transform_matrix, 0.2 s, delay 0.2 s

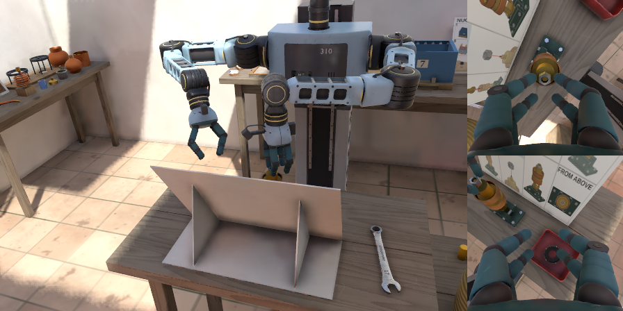R 451 -246 958, 47 33 -82, 58 -82 0, 39, tips 19 -28 131, 19 28 131, -19 27 131, -19 -27 131. L 469 -40 947, 0 0 -100, -86 -50 0, 25, tips 19 20 132, 19 -20 131, -19 -19 131, -19 19 131. Base. Camera 1336 197 1503, -80 -34 -50, -34 94 -9
right matrix: 0.670 0.576 0.469 0.451 0.474 -0.817 0.328 -0.246 0.572 0.002 -0.820 0.958; gripper: 0.039; thumb: 0.019 -0.028 0.131; index: 0.019 0.028 0.131; middle: -0.019 0.027 0.131; ring: -0.019 -0.027 0.131
left matrix: 0.502 -0.865 -0.002 0.469 -0.865 -0.502 -0.002 -0.040 0.000 0.002 -1.000 0.947; gripper: 0.025; thumb: 0.019 0.020 0.132; index: 0.019 -0.020 0.131; middle: -0.019 -0.019 0.131; ring: -0.019 0.019 0.131
base: 0.000 0.000 0.000

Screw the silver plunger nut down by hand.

right matrix: 0.669 0.576 0.469 0.451 0.474 -0.817 0.328 -0.246 0.572 0.003 -0.820 0.957; index: 0.019 0.027 0.131
left matrix: 0.995 0.103 -0.001 0.460 0.103 -0.995 -0.001 -0.057 -0.001 0.001 -1.000 0.947; gripper: 0.024; index: 0.019 -0.021 0.131; middle: -0.019 -0.020 0.131; ring: -0.019 0.020 0.131
